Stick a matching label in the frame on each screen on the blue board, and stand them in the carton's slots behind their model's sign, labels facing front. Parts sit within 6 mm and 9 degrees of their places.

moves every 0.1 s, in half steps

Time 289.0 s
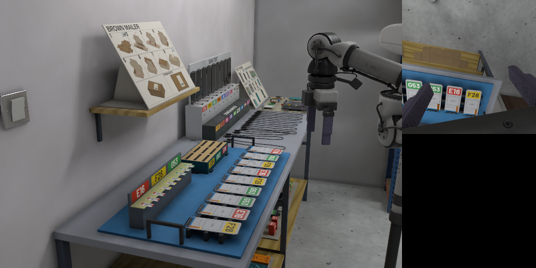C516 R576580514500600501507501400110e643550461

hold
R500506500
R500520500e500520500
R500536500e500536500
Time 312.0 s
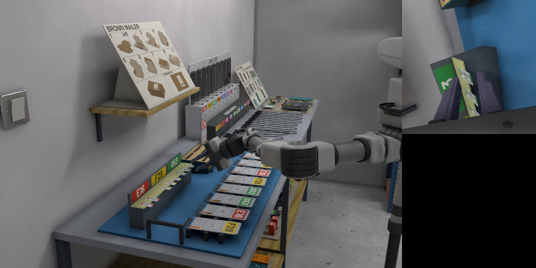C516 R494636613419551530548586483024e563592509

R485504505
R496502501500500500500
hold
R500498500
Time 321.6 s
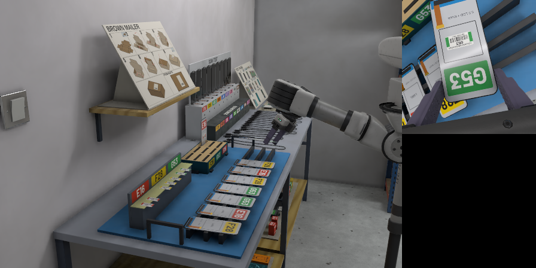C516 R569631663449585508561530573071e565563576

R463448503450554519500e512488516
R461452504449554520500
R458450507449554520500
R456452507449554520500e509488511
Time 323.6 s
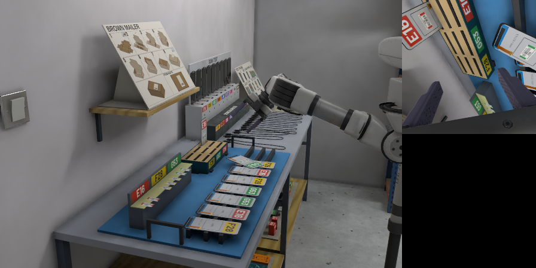C516 R539614667431573497568563463081e567562579

R498550486531452465500
R498556486531448462500
R498556486531448460500
R498558483533448461500
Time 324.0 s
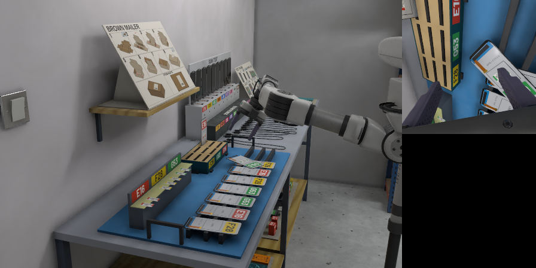C516 R538625664455589494589545505081e563572577

R498560483533448461500
R498562483533448461500
R497560484531450462500
R497554484526456466500
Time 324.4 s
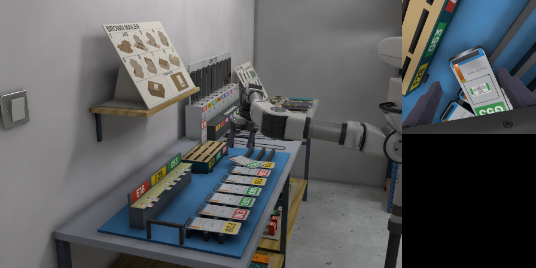C516 R538637660481598503588516545081e559584570

R498546486522464473500
R501532492516474481500
R500520494509484489500
hold
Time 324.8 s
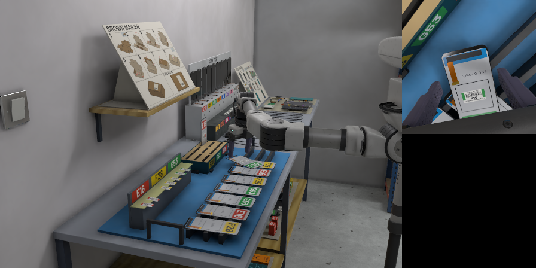C516 R538643659491599510580501560081e557591563

R500502500502498499500
hold
hold
R498510501
R498520501
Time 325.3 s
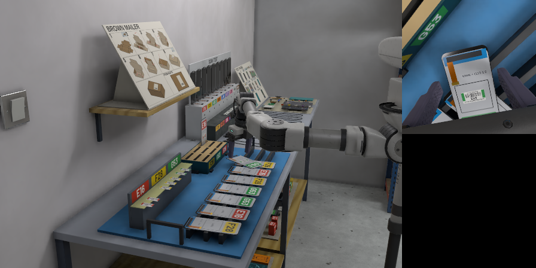C516 R538644659492599511580500560081e557592563

R497526503
R497524503500500500489
R498516501
R500506500
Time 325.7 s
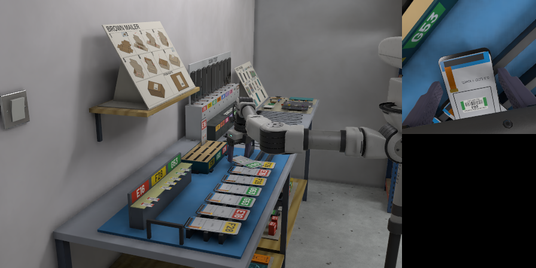C516 R538648659492599511580500560081e557594563

hold
hold
R500500500500500500497
R500498500
R501490502
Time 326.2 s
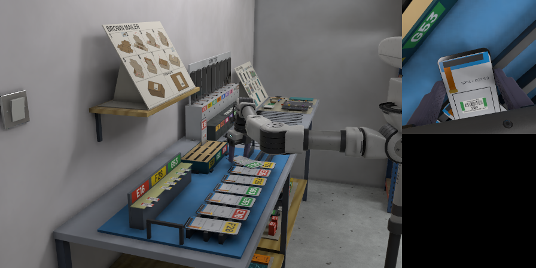C516 R538648659492599511580500560071e557594563

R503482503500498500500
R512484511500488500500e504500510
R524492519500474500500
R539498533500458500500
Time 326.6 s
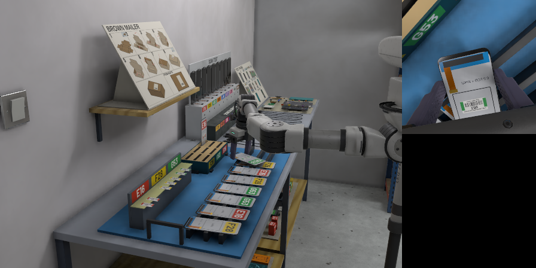C516 R540646661491599510574500567071e557594566

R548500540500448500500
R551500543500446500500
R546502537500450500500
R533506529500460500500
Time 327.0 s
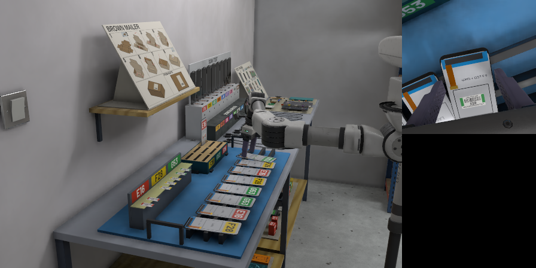C516 R550646669488599506546500589072e560593575

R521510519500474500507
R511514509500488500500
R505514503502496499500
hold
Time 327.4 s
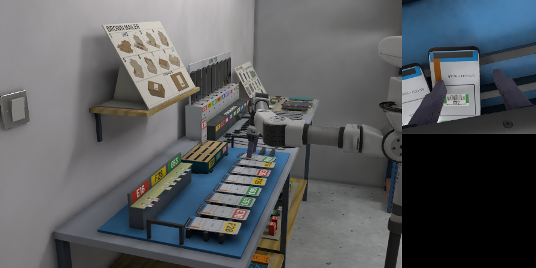C516 R553647672487599504535500594068e561593579

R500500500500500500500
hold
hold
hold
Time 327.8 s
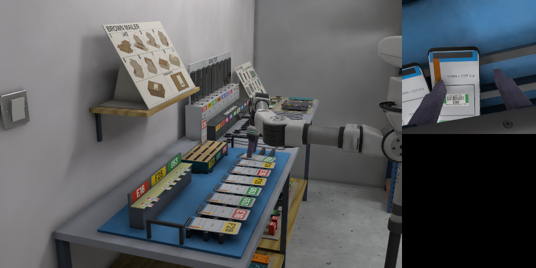C516 R553647672487599504534501594069e561593579

hold
R500500500500500500510
R500494500
R500486497501502502475
R508486488504508510500
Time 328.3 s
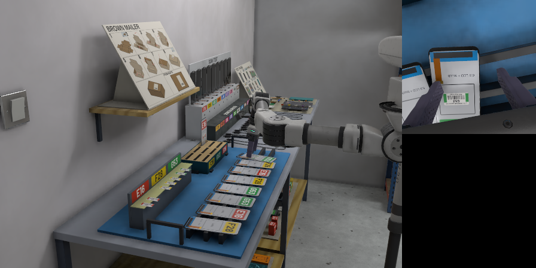C516 R553646672486599505535500594079e561593579

R516492476507514518500
R524498466509520526500
R525498462512522529500
R523502469509520526500
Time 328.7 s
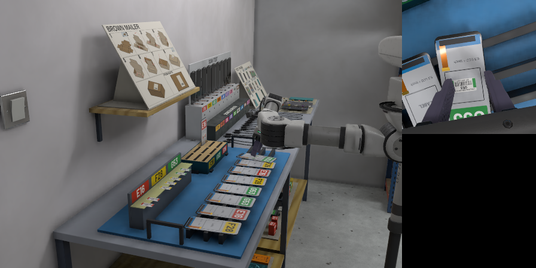C516 R557645666472595514546501589044e558591568

R516506478506514516500
R508512491502506509500
R503514497
R504510505500498500500
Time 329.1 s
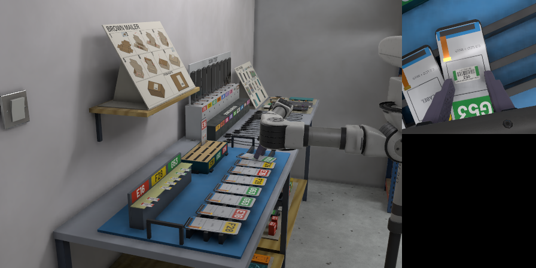C516 R559646663465592519551502586044e557591564

R507506508502494499500
R509506511502492499500
R509506511502490499500
R508506512502490499500
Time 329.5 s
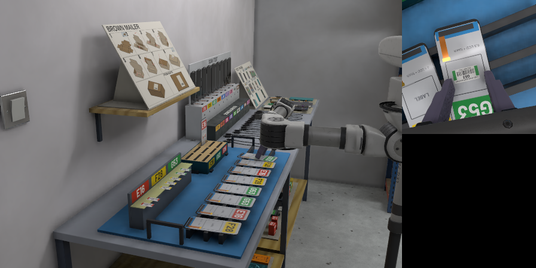C516 R561646664464592518547501588044e558591567

R509506513502490499500
R510506515502490499500
R510504512502490499500
R510504512499490498500
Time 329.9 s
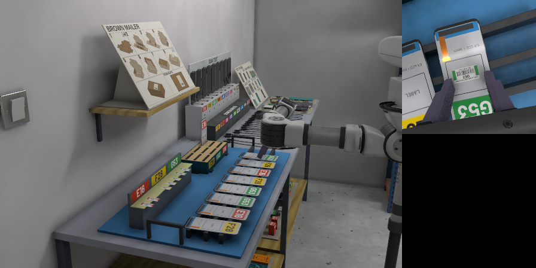C516 R563647667463591516541500591044e558591571

R510504512499490498500
R510504512502492499500
R508502512502494499500
R504494507
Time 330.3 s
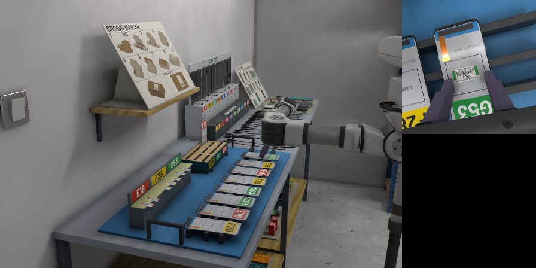C516 R565647669463592515536500593044e560591574

R504484502500498500500
R515478495501498502500
R529482488502498506535
R548492479504500510500
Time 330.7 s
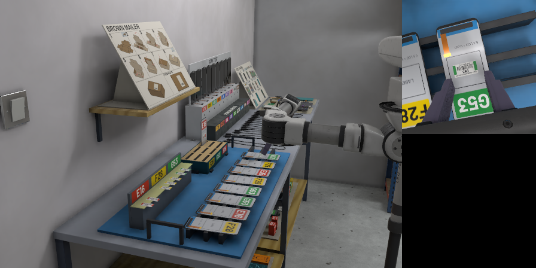C516 R568643668461591515534499594044e560590575

R558502476503500513500
R550508478504500510500
R534508487504500507500
R516506491
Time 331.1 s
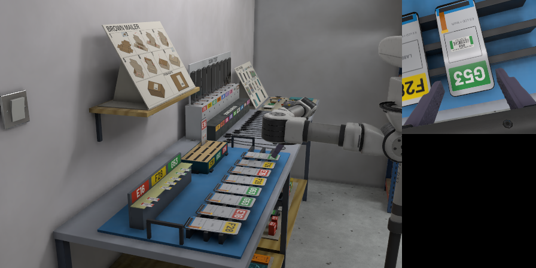C516 R577644664455587518535499594079e560589575

hold
hold
hold
R497508503
R495516504498498501500
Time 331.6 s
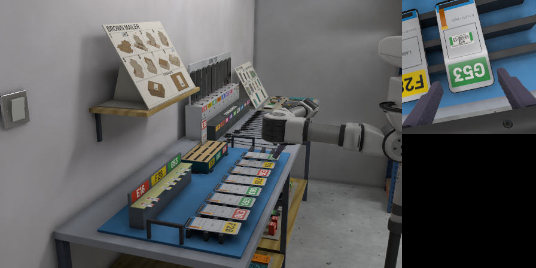C516 R578645664454587518535499594079e560589575

R491520505
R490520504
R487518503
R490516504500500500489
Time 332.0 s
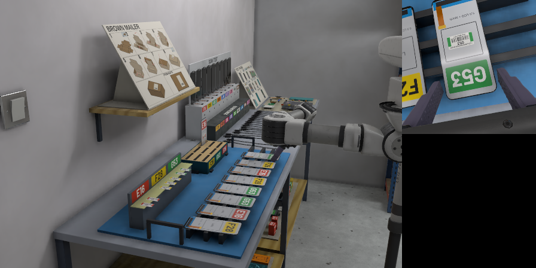C516 R576649665454587516534500594079e560591576

hold
R500504500
hold
hold
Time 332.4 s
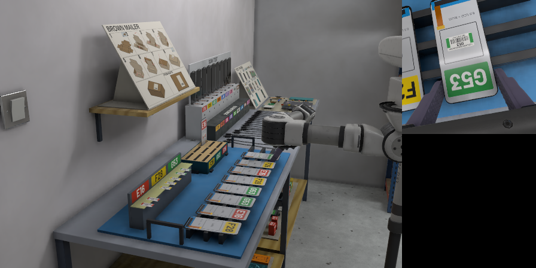C516 R575650665454587517534500594071e560592576

hold
R500498500
R500488500500502500496
R498474501498504501500
R497454500493508504500
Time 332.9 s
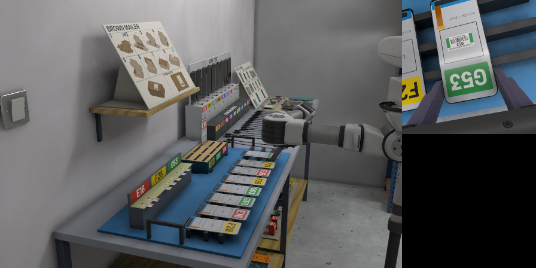C516 R575648665454587517535501594071e560590575

R494438502485514505500
R486434502474526509500
R476438503464538513500
R469444501456546517500
